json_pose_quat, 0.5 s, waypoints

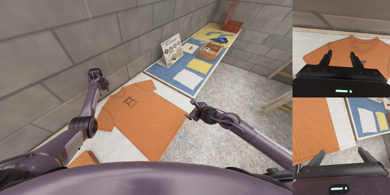R 487 -327 170, 64 -5 -77, 53 -69 49, 110. L 659 349 157, 9 10 -99, 76 -65 0, 59. Base. Head 0 52. Camera 131 -1 770, 61 0 -79, 0 -100 0
{"right": {"position": [0.487, -0.327, 0.170], "rotation": [0.154, 0.868, 0.362, 0.304], "gripper": 0.110}, "left": {"position": [0.659, 0.349, 0.157], "rotation": [0.028, -0.906, -0.417, -0.061], "gripper": 0.059}, "base": [0.000, 0.000, 0.000], "head": [0.001, 0.909]}

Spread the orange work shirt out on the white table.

{"right": {"position": [0.360, -0.195, 0.149], "rotation": [0.082, 0.914, 0.396, 0.041]}, "left": {"position": [0.659, 0.350, 0.157], "rotation": [0.028, -0.906, -0.418, -0.061]}, "head": [-0.002, 0.910]}
